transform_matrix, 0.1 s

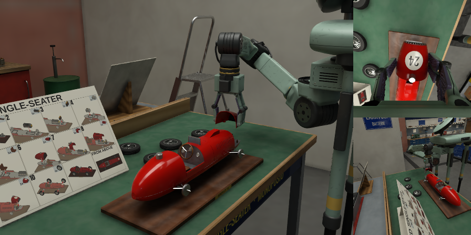R 443 215 153, 0 -1 -100, -99 -13 0, 74. Base. Camera -127 1238 508, 58 -76 -29, -80 -61 -1
matrix: 0.134 -0.991 0.003 0.443 -0.991 -0.134 -0.008 0.215 0.008 -0.002 -1.000 0.153; gripper: 0.074
base: 0.000 0.000 0.000

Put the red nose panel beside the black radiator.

matrix: 0.125 -0.992 0.003 0.444 -0.992 -0.125 -0.008 0.216 0.008 -0.002 -1.000 0.139; gripper: 0.063
